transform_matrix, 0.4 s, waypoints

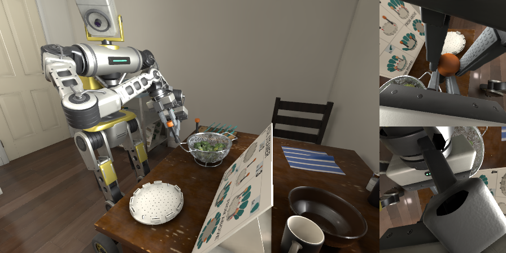R 375 5 216, 31 17 -94, 92 21 34, 30. L 390 10 170, 38 -65 -65, -92 -21 -33, 15. Base. Camera 796 -573 484, -46 81 -37, 87 49 1
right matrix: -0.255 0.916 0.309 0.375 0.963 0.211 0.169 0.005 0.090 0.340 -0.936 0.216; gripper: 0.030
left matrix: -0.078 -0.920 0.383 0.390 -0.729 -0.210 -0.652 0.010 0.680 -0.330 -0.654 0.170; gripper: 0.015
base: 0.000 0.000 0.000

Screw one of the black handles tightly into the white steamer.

right matrix: -0.255 0.918 0.304 0.374 0.963 0.212 0.165 0.005 0.087 0.335 -0.938 0.216; gripper: 0.021
left matrix: -0.078 -0.920 0.383 0.391 -0.729 -0.210 -0.652 0.010 0.680 -0.330 -0.654 0.171; gripper: 0.056
